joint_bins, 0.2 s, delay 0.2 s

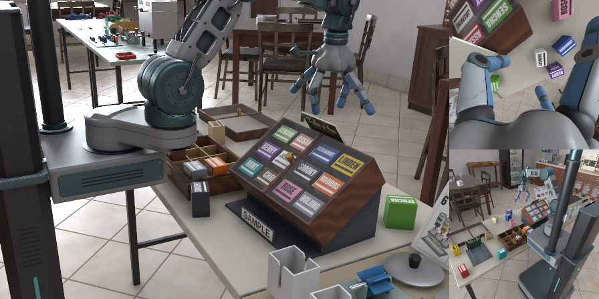R joints 56 -60 30 78 -1 73 -9, 594 -108 250, -1 1 -100, 97 24 -1, 77, tips 0 -48 158, 124 0 138, 0 48 158, -124 0 138. Torso joints 585. Base. Camera -166 -1065 594, 40 84 -37, 90 -43 1

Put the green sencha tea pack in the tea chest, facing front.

125 152 146 113 128 124 142 123 128 128 128 128 128 128 128 128 128 128 128 128 128 128 128 128
